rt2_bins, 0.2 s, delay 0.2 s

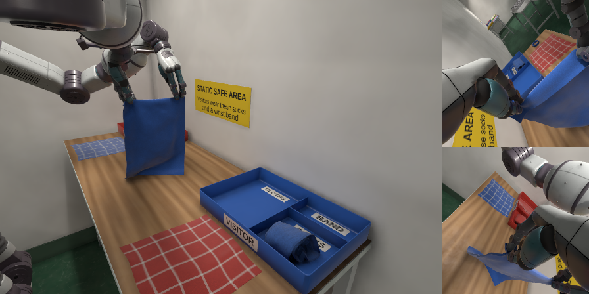R 515 -72 334, 22 -7 -97, 9 99 -5, 0, tips 23 45 153, 34 64 154, 7 61 153. L 693 -86 334, 22 -8 -97, 9 99 -6, 0, tips 21 -48 154, 31 -65 156, 7 -64 154. Base. Camera 282 -935 477, 55 75 -36, 81 -59 1

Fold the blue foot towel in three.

0 127 116 139 124 126 133 255 128 128 128 128 128 128 128 128 128 127 119 140 125 125 132 254 128 128 128 128 128 128 128 128 128 128 128 128
